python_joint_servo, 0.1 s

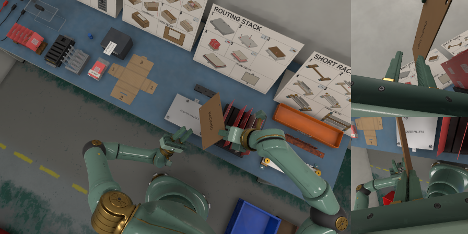R joints 99 20 -74 96 126 -91 -91, 466 48 307, 1 51 -86, 27 -83 -49, 3. L joints 33 49 -83 109 -80 -92 -69, 430 171 176, 75 -27 60, 22 -76 -62, 28. Torso joints 313. Base. Camera 290 151 1101, 18 9 -98, 48 -87 0
right.servo_j([1.733, 0.341, -1.294, 1.676, 2.204, -1.589, -1.596])
right.gripper.move(0.003)
left.servo_j([0.579, 0.859, -1.444, 1.900, -1.404, -1.599, -1.209])
left.gripper.move(0.028)
torso.move(0.313)
base.move(0.000, 0.000, 0.000)

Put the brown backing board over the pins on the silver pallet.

right.servo_j([1.674, 0.329, -1.247, 1.612, 2.298, -1.590, -1.699])
right.gripper.move(0.000)
left.servo_j([0.573, 0.840, -1.463, 1.849, -1.493, -1.651, -1.184])
